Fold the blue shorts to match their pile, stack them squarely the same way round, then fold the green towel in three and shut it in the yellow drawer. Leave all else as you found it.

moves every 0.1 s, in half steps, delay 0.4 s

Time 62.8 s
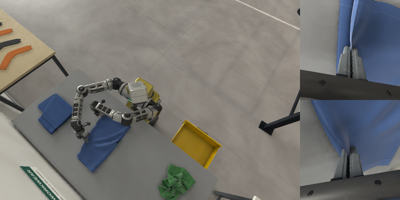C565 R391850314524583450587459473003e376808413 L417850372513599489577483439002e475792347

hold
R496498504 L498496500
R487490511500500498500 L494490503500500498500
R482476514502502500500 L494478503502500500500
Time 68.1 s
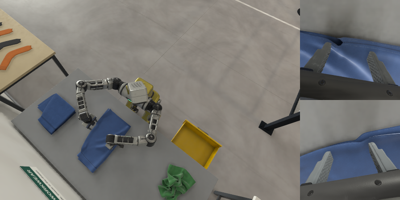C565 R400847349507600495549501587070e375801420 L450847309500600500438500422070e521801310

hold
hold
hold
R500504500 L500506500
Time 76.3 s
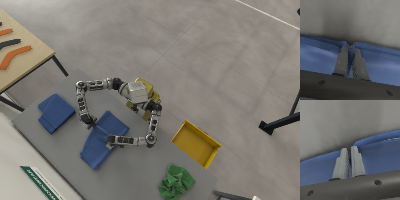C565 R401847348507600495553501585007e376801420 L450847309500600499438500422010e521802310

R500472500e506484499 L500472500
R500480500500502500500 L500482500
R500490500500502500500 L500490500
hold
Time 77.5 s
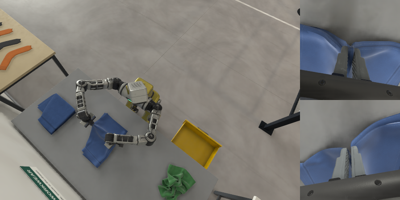C565 R400832348505600494560502580007e378794419 L450832309500600499438499421010e520796312

R498432500493502509500 L500432502491500507500e506456521
R498432500493502509500 L500432500489500507500e505454525
R498432500491504511500 L498432498489500509500e505462523
R498430498488504513500 L498430498487500511500e504468521
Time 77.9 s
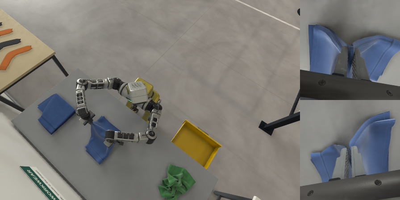C565 R400819348499599489561509579007e381788419 L450819309495600493438491422010e520789315

R496430498484502516500 L498430498482500514500e508470519
R496432496482500518500 L496430496480502516500e512470519
R496430496480500520500 L497430494478500518500
R496430496480502520500 L496430496478500518500
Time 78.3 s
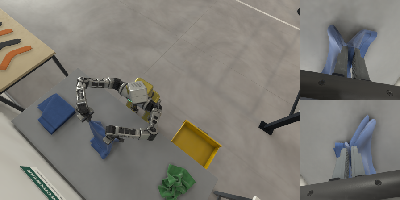C565 R400802348489598481561521576007e385781419 L449802309487598483439479424010e521780320

R496434496480502518500 L496434496480500516500
R496442496482500516500e517474514 L496442496482500514500
R496454496486500513500 L496454498484500512500
R498466498489500511500 L498466498487500511500
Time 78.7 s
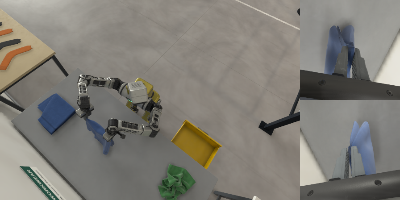C565 R399787347475591467557541571007e389775422 L448787308475591468443459429010e524774324

R500482498 L498480498
hold
hold
hold
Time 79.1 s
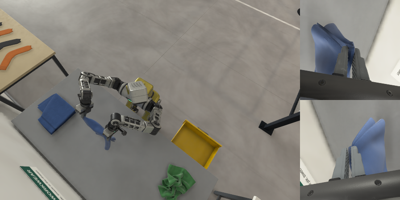C565 R399778346467585459553553566007e392771424 L448778307467585459447447434010e526771327

hold
hold
hold
hold
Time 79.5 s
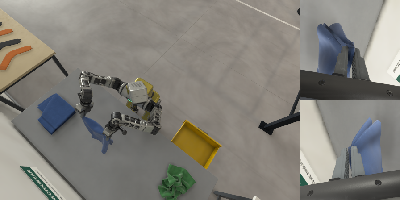C565 R399778346467585459553553566007e392771424 L448778307467585459447447434010e526770327

hold
hold
hold
hold
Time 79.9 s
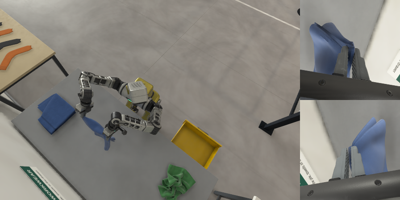C565 R399778346467585459553553566007e392771424 L448778307467585459447447434010e526770327

hold
hold
hold
hold
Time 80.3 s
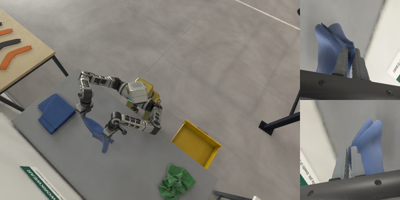C565 R399778346467585459553553566007e392771424 L448778307467585459447447434010e526770327

hold
hold
hold
hold
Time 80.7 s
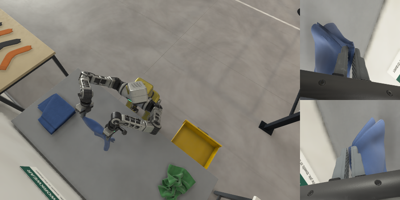C565 R399778346467585459553553566007e392771424 L448778307467585459447447434010e526770327

hold
hold
hold
hold
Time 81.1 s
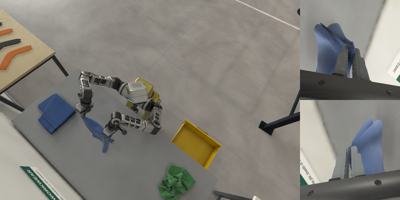C565 R399778346467585459553553566007e392771424 L448778307467585459447447434010e526770327

hold
R500494502 L502494500
R500482502e502482500 L502482500e504480502
R500466500e502464500 L500466500e504464502
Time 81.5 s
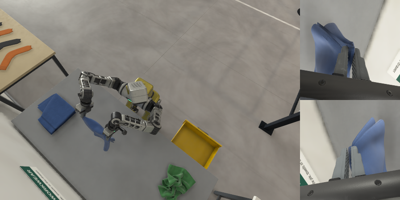C565 R399778346467585459553553566007e392771424 L448778307467585459447447434010e526770327

R500452500e502456498 L500452500e500456502
R500448500e504454496 L500448500e496454504
R500452500e504456498 L500452500e498456502
R500456500e502458500 L500458502e500458500
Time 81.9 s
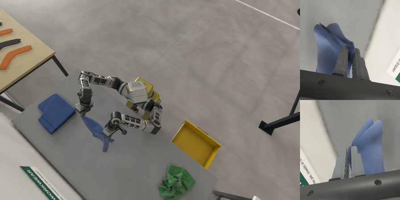C565 R399772346467585459553553566007e392767424 L448772307467585459447447434010e526766328

R500460500e500460500 L500460500e502460500
R500460502e500460500 L500460500e502460500
R500462502e498462502 L502462500e502462498
R500472500e494464503 L502472500e507464495
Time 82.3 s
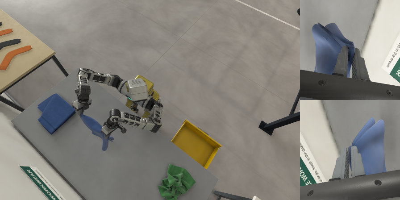C565 R398763346467585459553553566007e393757424 L448763307467585459447447434010e526757328

R500488500e494480503 L500486500e507480495
hold
hold
hold
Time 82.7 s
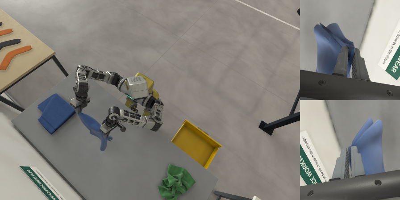C565 R399755346467585459553553566007e393749424 L448755307467585459447447434010e526748328

hold
hold
B496500494
B488500481
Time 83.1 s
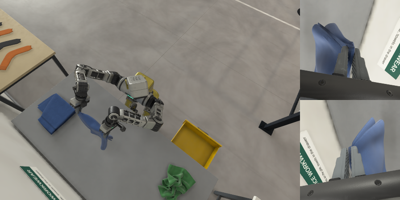C565 R398755346467585459553553566007e392748424 L448755307467585459447447434010e526748327

L500498504 B479501465
B471501451
R500498504 B464502440
R500498504500502500500 L500498502 B460502433
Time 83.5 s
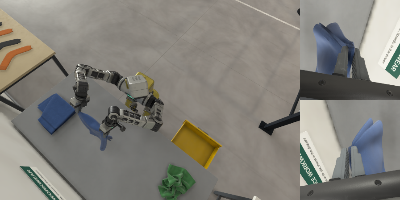C565 R398755350466585460554553565007e393748428 L446755309466585460445447435010e525748328

B458503430
B459503432
B462502437
B468502446
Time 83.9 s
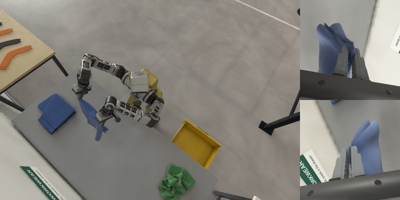C565 R396755380460585466565553554007e405748458 L436755332460585466435447445009e517748337

B475501458
B484501472
L500500496 B493500488
R498500496 L500500496 B499500495
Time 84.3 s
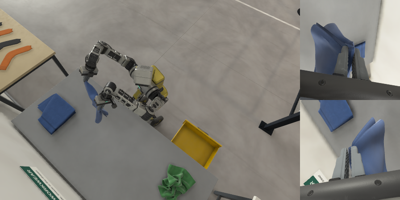C565 R401755414454585475575553540007e425748488 L431755359454585474426447459009e511748347

B501500491
B501500481
B500500472
R500500502 B499500464
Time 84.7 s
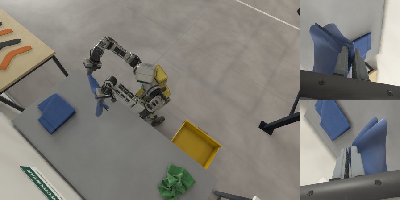C565 R403755422452585478577553536007e431748495 L430755365453585477423447463009e510748350

B499500456
L500498502 B500500449
R500500502 B500500443
B500500438
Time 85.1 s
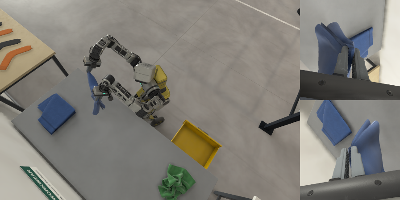C565 R401755434450585482580553529007e435748502 L423755374451585482420447471009e502748351

R502498502 B500500433
B500500428
L500500502 B500500424
B500500421
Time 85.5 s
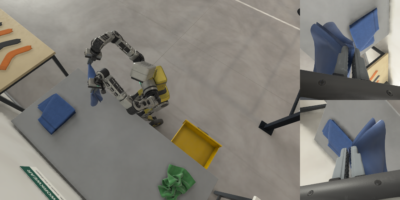C565 R400755456448585491584553514006e445748516 L411755394448585491416447485009e486748356

B500500420
B500500419
B500500418
B500500419
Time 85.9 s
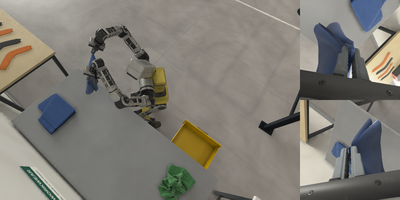C565 R406755485447585504585553494006e463748533 L401755422447585503415447505009e466748368

B500500421
B500500423
B500500427
B500500431
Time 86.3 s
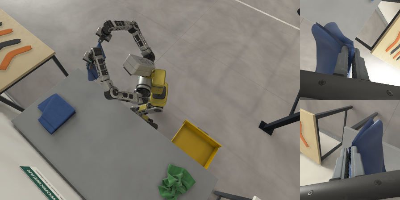C565 R417755510449585515581553476006e486748545 L399755449449585514418447524009e448748385

B500500436
B500500441
L500498498 B500500447
B500500454
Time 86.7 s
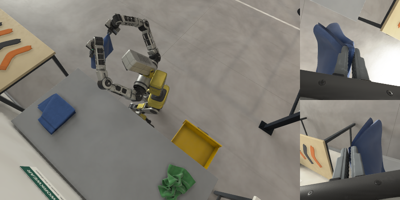C565 R433755532454585526574553458006e509748551 L402755478454585525426447542009e435748403

B500500462
B500500469
R498500498 L498500498 B500500477
R498500498500500500495 B500500486
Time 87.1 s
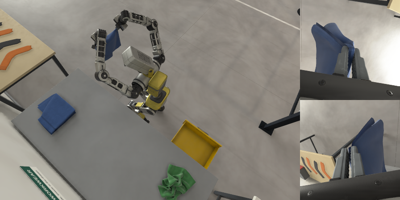C565 R450755547459585534565553446006e526748552 L410755499459585533434447554009e429748418

L498500496 B501500494
B505500499
B513500500
R498500502 L500500502 B523500500
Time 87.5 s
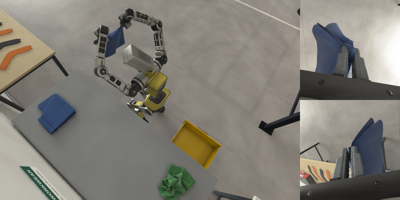C565 R456755551461585536562553442005e534748552 L413755505461585536438447558009e427748425

B533500500
B542500499
B550500499
B556500499
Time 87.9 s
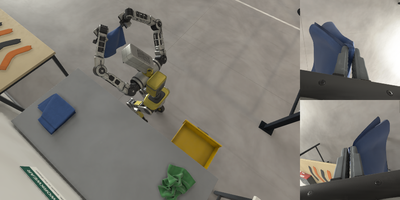C565 R452755554461585536562553442004e529748555 L409755508461585536438447558009e423748428

B561500500
B564500500
B566500499
B567500499
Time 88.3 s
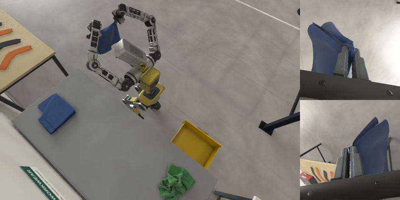C565 R435755568462585536562553442004e513748568 L392755522461585536438447558009e406748442

B567500499
B565500499
B561500500
B555500500
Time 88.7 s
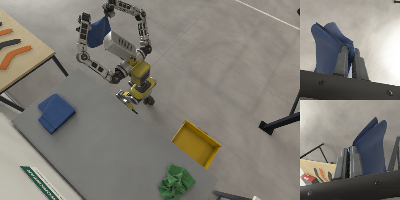C565 R413755586462585536562553441004e491748586 L369755540461585536438447558009e384748460

B548500499
B540500499
B532500500
B523500500
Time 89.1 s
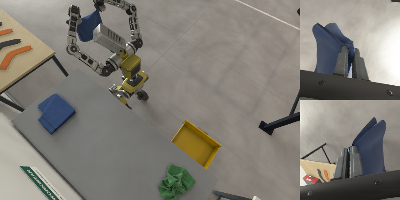C565 R391755603462585536562553441004e469748603 L348755557462585536438447558009e362748477

B513500500
B504500501
B500500505
B500500512
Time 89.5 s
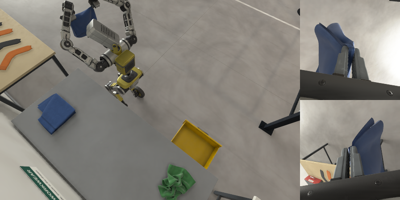C565 R380755613462585536562552441004e458748612 L337755567462585536438447559009e351748487

B500500519
B500500526
R500498498 L500498498 B500500533
B501500540
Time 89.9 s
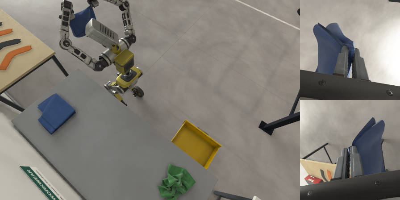C565 R378755612461585536562553442004e456748613 L335755565461585535437447557009e350748486

R498500498 L498500498 B501500546
B500500551
B500500556
B500500561
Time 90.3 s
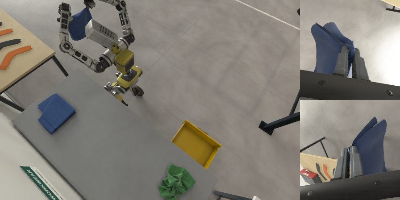C565 R366755603457585531569553450004e445748613 L329755552457585531431447550009e353748476

R500500500500498500500 B500500566
L500498498 B500500571
R500498498 B500500574
B500500577
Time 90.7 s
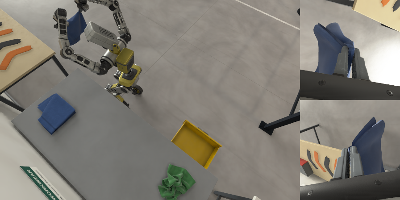C565 R353755590453585524575553461004e427748611 L324755533453585524424447539009e360748461

B500500579
R500500500500500502500 B500500581
B500500583
B500500584
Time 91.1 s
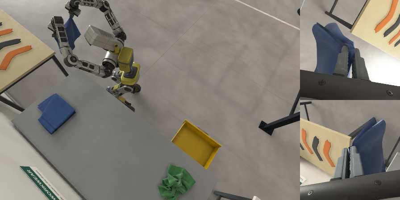C565 R335755563449585511583552482004e405748604 L322755501448585511417447518009e373748442

B500500583
B500500582
B500500582
B500500580
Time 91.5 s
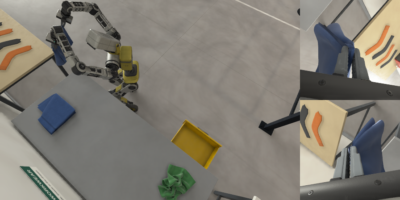C565 R326755537447585499585553501004e382748591 L327755474447585499415447499009e392748426

B500500577
B500500574
B500500571
B500500567
